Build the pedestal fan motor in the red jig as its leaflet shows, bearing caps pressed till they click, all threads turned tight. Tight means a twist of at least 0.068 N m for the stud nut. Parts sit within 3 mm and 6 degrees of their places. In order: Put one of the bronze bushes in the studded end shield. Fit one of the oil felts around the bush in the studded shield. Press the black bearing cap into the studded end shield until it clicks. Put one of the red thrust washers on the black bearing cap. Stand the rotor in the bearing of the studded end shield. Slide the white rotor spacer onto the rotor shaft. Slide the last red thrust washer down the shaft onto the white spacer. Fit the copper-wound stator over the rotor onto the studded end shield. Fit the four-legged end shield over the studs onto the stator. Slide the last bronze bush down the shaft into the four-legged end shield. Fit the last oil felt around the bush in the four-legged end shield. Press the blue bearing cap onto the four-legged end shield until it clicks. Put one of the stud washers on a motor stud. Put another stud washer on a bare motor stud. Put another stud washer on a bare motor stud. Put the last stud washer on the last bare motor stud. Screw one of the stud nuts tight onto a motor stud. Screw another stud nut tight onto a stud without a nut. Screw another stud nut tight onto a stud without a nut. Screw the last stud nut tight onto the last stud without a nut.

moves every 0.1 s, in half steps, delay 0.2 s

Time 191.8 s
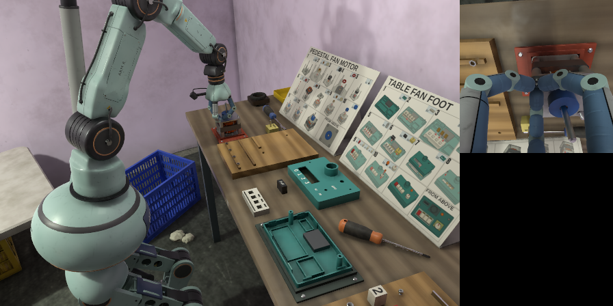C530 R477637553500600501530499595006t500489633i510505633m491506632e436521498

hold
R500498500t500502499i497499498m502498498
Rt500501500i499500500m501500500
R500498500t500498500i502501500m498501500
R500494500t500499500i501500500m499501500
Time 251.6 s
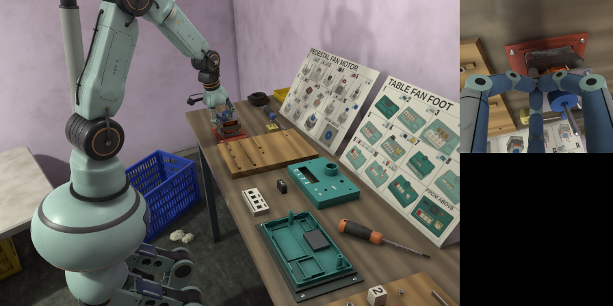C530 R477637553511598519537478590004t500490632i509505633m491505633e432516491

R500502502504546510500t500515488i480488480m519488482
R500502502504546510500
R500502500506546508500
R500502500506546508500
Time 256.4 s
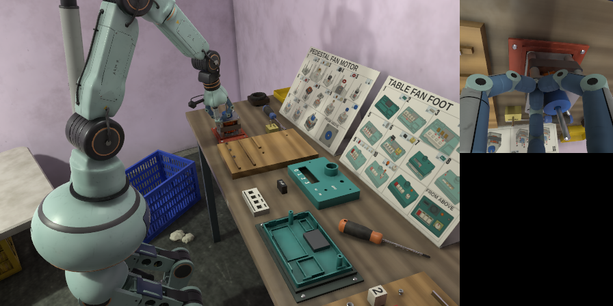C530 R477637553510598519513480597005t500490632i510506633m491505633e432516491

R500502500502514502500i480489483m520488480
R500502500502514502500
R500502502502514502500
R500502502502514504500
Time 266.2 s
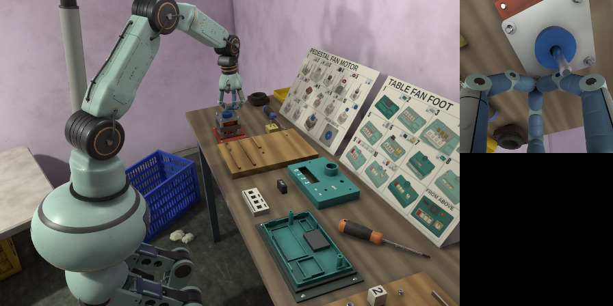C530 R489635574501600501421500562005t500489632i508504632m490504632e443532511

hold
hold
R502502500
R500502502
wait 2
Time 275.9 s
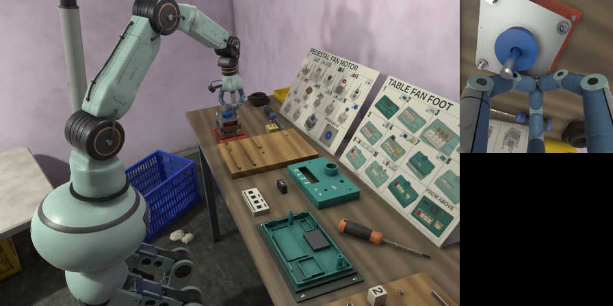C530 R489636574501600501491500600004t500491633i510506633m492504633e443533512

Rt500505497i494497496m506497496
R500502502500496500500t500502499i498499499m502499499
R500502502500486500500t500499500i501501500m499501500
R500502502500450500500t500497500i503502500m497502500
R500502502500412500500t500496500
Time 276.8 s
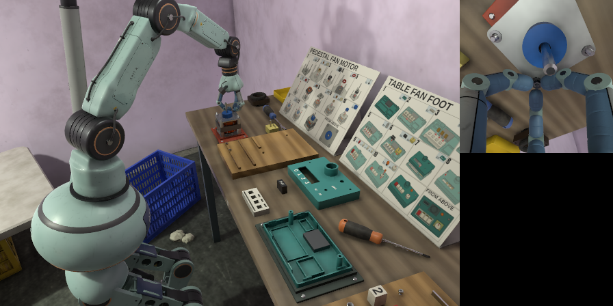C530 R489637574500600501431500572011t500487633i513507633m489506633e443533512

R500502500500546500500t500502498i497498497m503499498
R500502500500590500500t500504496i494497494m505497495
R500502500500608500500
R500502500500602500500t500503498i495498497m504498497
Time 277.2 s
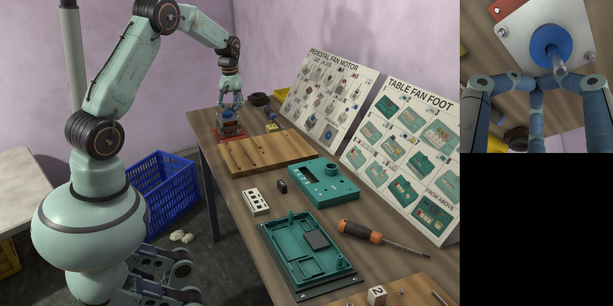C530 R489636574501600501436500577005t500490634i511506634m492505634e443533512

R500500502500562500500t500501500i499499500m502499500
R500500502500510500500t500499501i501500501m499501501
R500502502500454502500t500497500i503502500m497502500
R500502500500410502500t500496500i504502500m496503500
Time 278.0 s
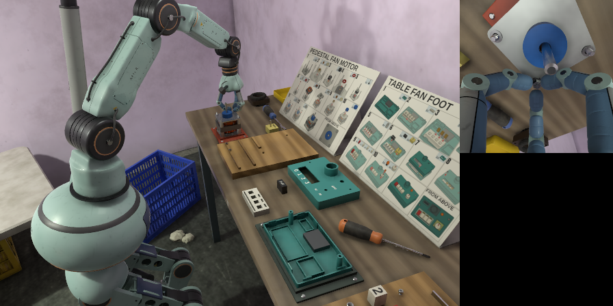C530 R489636574500600501425500566010t500487634i512507633m489506633e443533512

R500500500500548500500t500502498i497499498m502499498
R500502500500590500500t500504496i494497495m505497495
R500502500500608500500
R500502500500600500500t500503498i495498497m504497497
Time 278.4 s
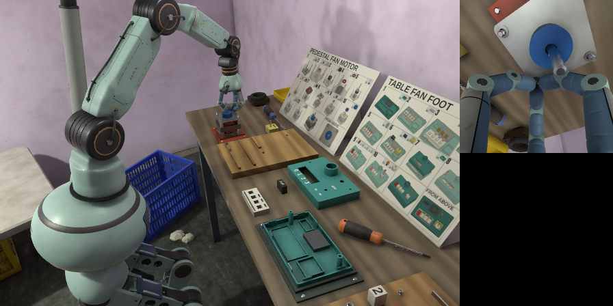C530 R489636574500600501445500584006t500490633i511506633m491505633e443533512

R500500502500562500500t500501500i498499500m501499500
R500500502500512500500t500499501i501501501m499501501
R500502502500454500500t500497500i503502500m497502500
R500502502500410500500t500497500
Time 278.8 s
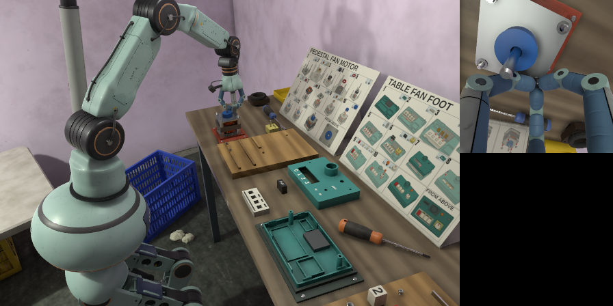C530 R489636574500600501488500599006t500489634i511505633m492505633e443533512

R500502500500392500500i502501500
R500500500500398500500t500506499i494498499m505497500
R500500500500440500500i494498499m504497500
R500500500500490500500t500506499i494498499m505497500
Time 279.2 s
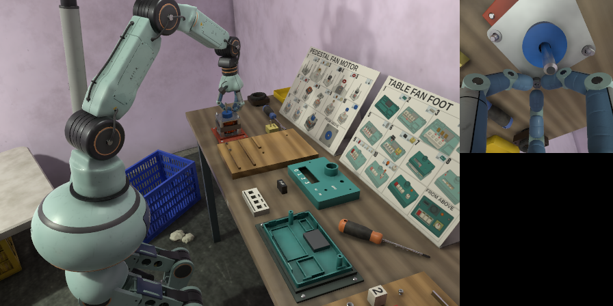C530 R489637574500600501431500572012t500487634i514507633m489507633e443533512

R498500500500546500500t500501499i498499499m501499499
R498502500500590500500t500504496i494496495m505497495
R500504500500608500500m505497495
R500502500500602500500t500503498i496498497m504498497
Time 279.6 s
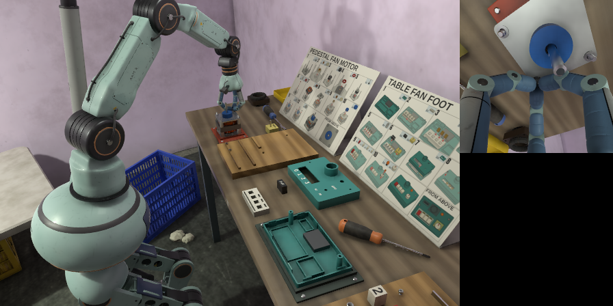C530 R489636574500600501436500577004t500490634i510506633m492505633e443533512

R500502502500562500500t500501500i499499500m501499500
R500502502500512500500t500499501i501501501m499501501
R500502502500454500500t500497500i503502500m497502500
R500502502500410500500t500496500i504503500m496503500
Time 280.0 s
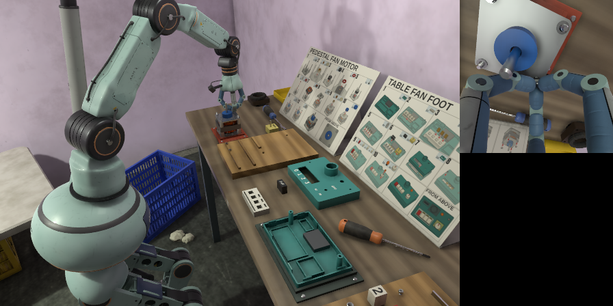C530 R489636574501600501489499599004t500490633i510506633m492504633e443533512

R500502500500392500500i502501500m497502500
R500500500500396500500t500506500i495497500m505497500
R500500500500440500500t500506500i495497500m505497500
R500500500498490500500t500506499i495497499
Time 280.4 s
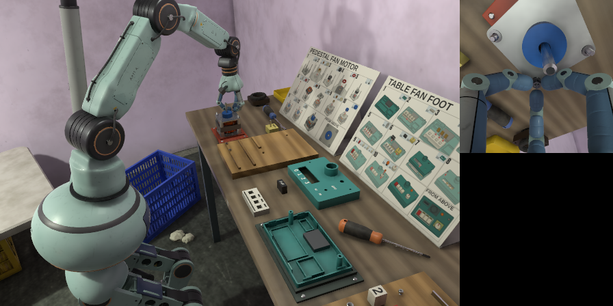C530 R489636574500600501425500566010t500487633i512507633m489506633e443533512

R500500500498548500500t500502498i497498498m502498498
R500502500500590500500t500504496i494496495m506496495
R500502500500608500500
R500502500500602500500t500504497i496498497m504498497
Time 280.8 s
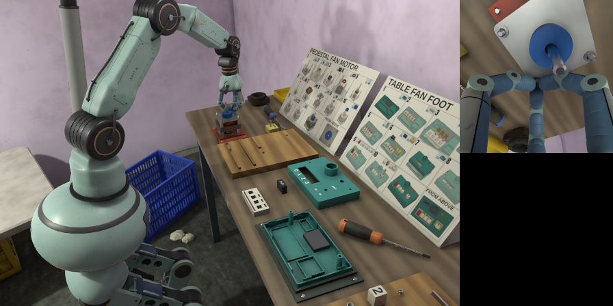C530 R489636574500600500436500577005t500490634i510506634m492505634e443533512

R500502500500560500500t500501499i499499499m502500499
R500502500500510500500t500499500i501501500m499501500
R500502502500454500500t500497500i503502500m497502500
R500502502500412500500t500496500i504502500
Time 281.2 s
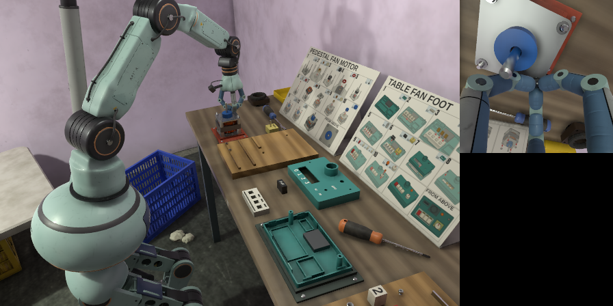C530 R489636574500600500488500599005t500490633i510506633m491504633e443533512

R500500500500394500500i503501501
R500500500500398500500t500506499i495497499m505497499
R500500500500438500500t500506499i495497499m505497499
R500500500500492500500t500506499i495497499m505497499
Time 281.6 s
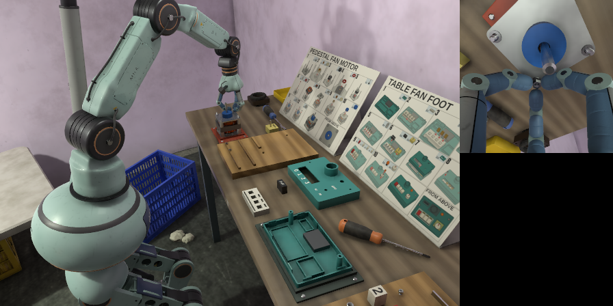C530 R489637574500600500424500565010t500487633i513507633m489506633e443533512

R500500500500546500500t500502498i497498498m502499498
R500502500500588500500t500504497i494497496m505497496
R500502500500608500500
R500502500500604500500t500503498i496498497m504498497
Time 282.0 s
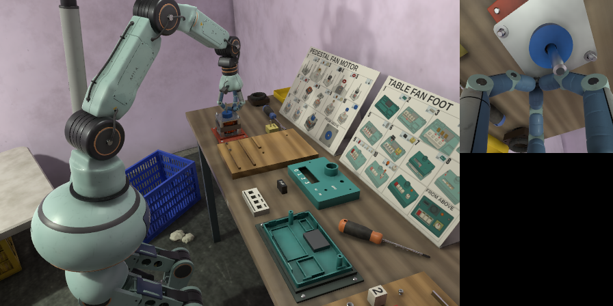C530 R489636574500600500436500577006t500490633i511506634m491505633e443533512

R500502500500562500500t500501499i499499499m501499499
R498502502500510500500t500499500i501501500m499501500
R498502502500452500500t500497500i503502500m497502500
R500500500500410500500t500497500
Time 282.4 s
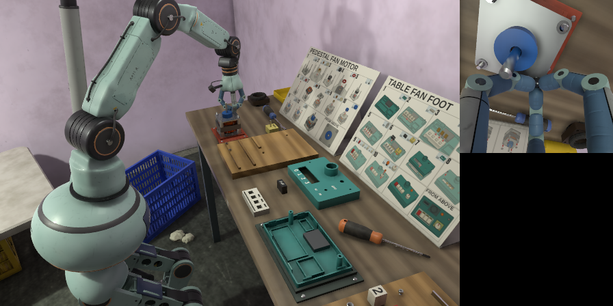C530 R489636574500600500489500599006t500489633i511506633m491504633e443533512

R500500500500394500500i501501500
R500500500500398500500t500506499i495497499m505498499
R500500500500438500500t500506499i495497499
R500500500500492500500i495497500m505497500
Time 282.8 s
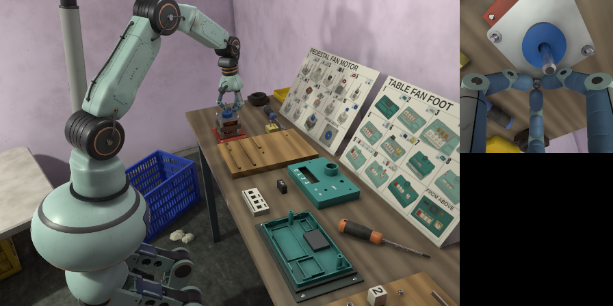C530 R489637574500600500430500572012t500486633i513507633m489506633e443533512

R500500500500548500500t500501498i498499498m502499498
R500502500500590500500t500504497i494497496m505497496
R500502500500608500500
R500502500500602500500i494498496m504497496
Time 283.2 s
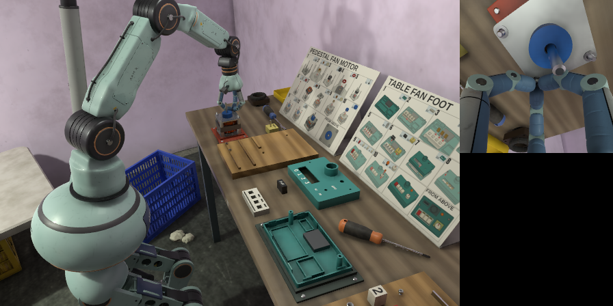C530 R489636574500600500445500583004t500490632i510505633m492505633e443533512

R500502500500564500500t500504497m505496495
R500502502500522500500t500505497i493497495m506496495
Ri492497495
Rt500506496i492496494m507495494
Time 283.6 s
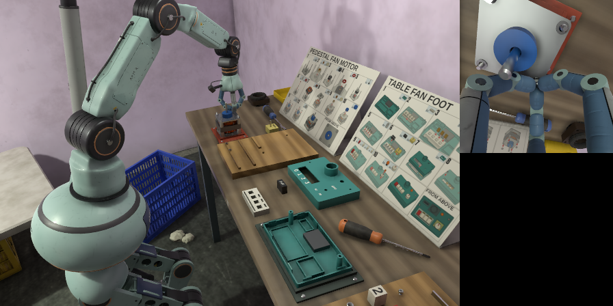C530 R489636574500600500491500600004t500490632i510505633m492505633e443533512

R500502502500498500500t500505497i493497495m506496495
R500502502500496500500t500502499i498499499m502499499
R500502502500486500500t500499500i501501500m499501500
R500502502500448500500t500497500i503502500m497502500
R500502502500410500500
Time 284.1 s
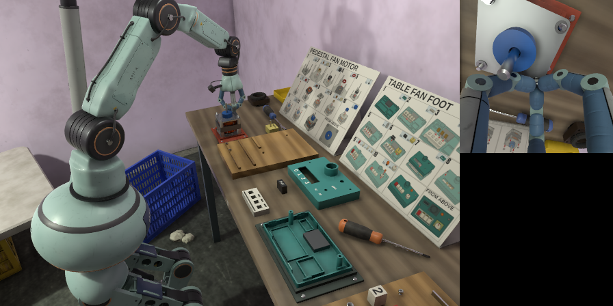C530 R489636574500600500490500600004t500490632i510505633m492505633e443533512

R500500500500392500500i501500500m498501500
R500500500500398500500t500505500i496498500m504497500
R500500500500440500500t500505500m504497500
R500500500500490500500t500505500i495498500m504497500
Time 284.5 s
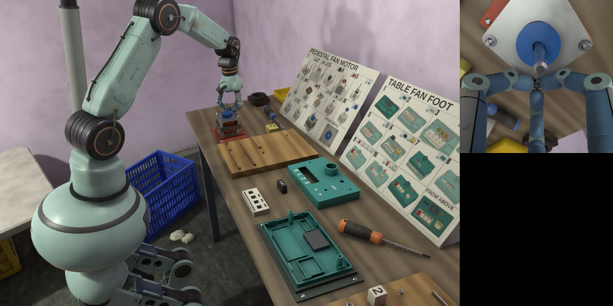C530 R489637574500600500430500572010t500487632i512506633m490507632e443533512

R500500500500546500500t500501498i497499498m502499498
R500502500500590500500t500503496i495497495m505497495
R500502500500610500500
R500502500500604500500t500503498i496498497m504498497
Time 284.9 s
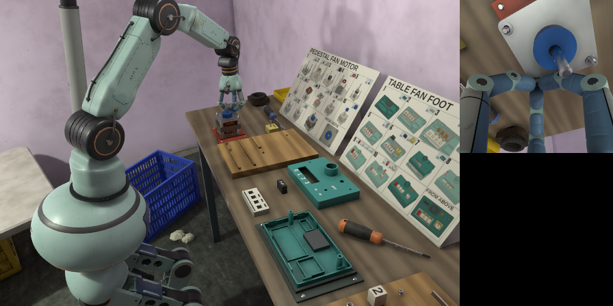C530 R489636574500600500435500576005t500490633i510506633m492505633e443533512

R500500500500562500500t500501500i499499500m501500500
R500500500500510500500t500499501i501501501m499501501
R500500500500454500500t500497501i503502501m497502501
R500502500500410500500t500497500
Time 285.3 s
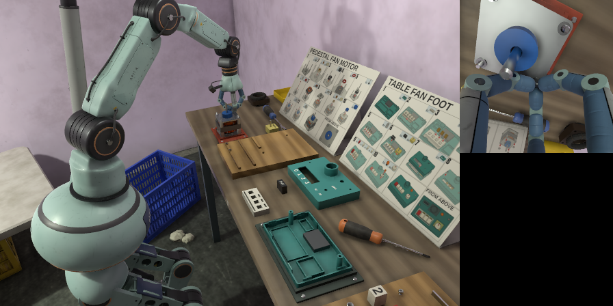C530 R489637574500600500488500599005t500489633i510505633m491504633e443533512

R500500500500392500500i502501500m497502500
R500500500500398500500t500506499i495497499m505497499
R500500500500438500500t500506499m505497499
R500500500500490500500t500505500
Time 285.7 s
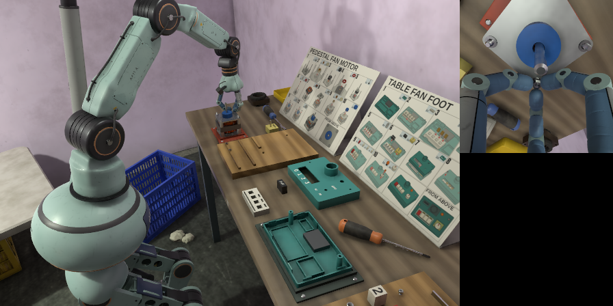C530 R489637574500600501431500572011t500487633i513507633m489506633e443533512

R500500500500546500500t500501499i497498498m502499498
R500502500500590500500t500503497i494497495m505497495
R500502500500608500500
R500502502500602500500t500503498i495498497m504498497
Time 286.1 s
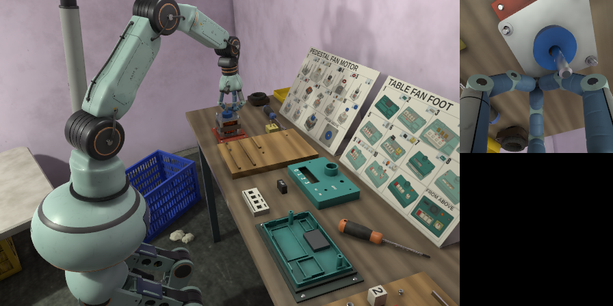C530 R489636574501600501436500577006t500490633i511506634m491505633e443533512

R500502502500562500500t500501499i498499499m501499499
R500502502500510500500t500499500i501501500m499501500
R500502502500454500500t500497500i503502500m497502500
R500500500500410500500
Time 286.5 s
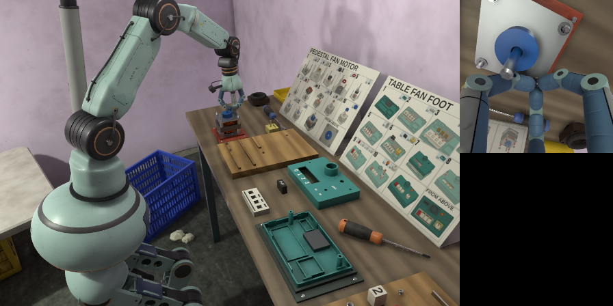C530 R489636574501600500488500599006t500489633i511505633m491505633e443533512

R500500500500392500500i502501501
R500500500500398500500t500505500i495498500m505498500
R500500500500440500500m505497500
R500500500500490500500t500505500i494497499
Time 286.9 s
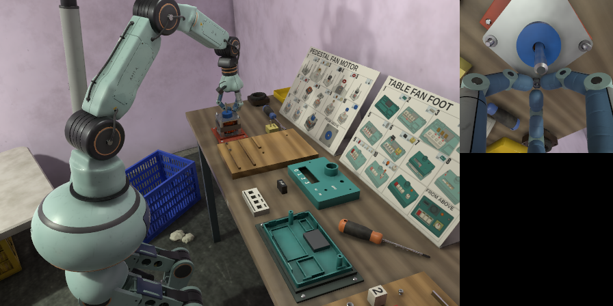C530 R489637574501600501431500572012t500487633i513507634m489507633e443533512

R500500500500548500500t500501499i498499498m501499499
R500502500500590500500t500504496i494496494m505497495
R500502500500608500500i494497495
R500502500500604500500t500503498i496498497m503498497
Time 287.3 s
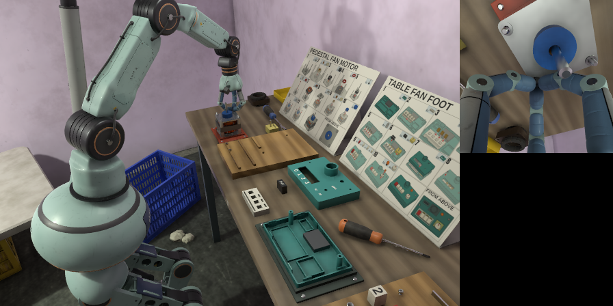C530 R489636574501600501429500571005t500490634i510506634m492505634e443533512

R500502502500562500500t500501500i498499500m501499500
R500502502500510500500t500499501i501501501m499501501
R500502502500452500500t500497501i503502501m497502501
R500502500500410502500t500496500
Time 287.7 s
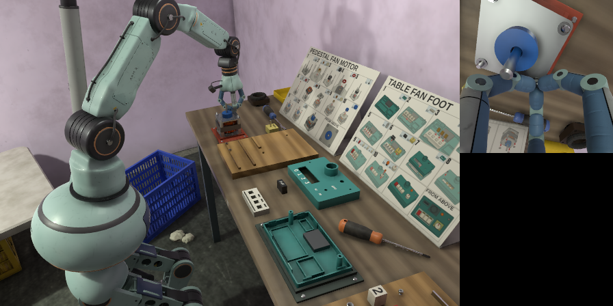C530 R489636574501600500489500599004t500490633i510505633m492505633e443533512

R500502500500392502500t500497500
R500500500500398500500t500506499i494497499m505497499
R500500500500440498500t500506500
R500500500500490500500t500506500
